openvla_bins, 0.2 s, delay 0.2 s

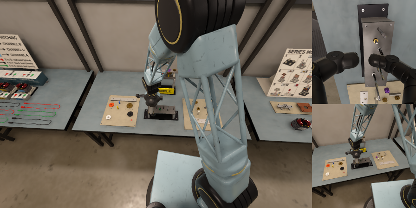R -22 28 914, 1 52 86, 14 -85 51, 14, tips 0 -20 158, 30 123 159, 0 17 160, -30 116 164. Base. Camera 1791, 0 -57 -82

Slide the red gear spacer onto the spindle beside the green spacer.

95 140 134 130 138 143 24 128 128 128 128 129 127 128 128 128 128 130 127 128 128 128
